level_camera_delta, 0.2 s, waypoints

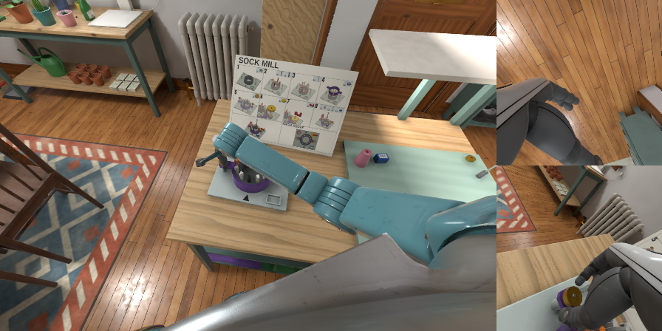R -86 572 438, 0 100 -1, -30 1 95, 25, tips 15 19 125, 15 74 125, 6 44 74. L -248 787 -492, 15 25 -96, 18 -96 -22, 96, tips 15 12 123, 21 -106 124, 4 -106 125. Base. Head -21 54. Camera 1427, 0 81 59, 100 0 0

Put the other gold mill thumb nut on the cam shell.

R501485500500500500504t500497500i500503500m500500500
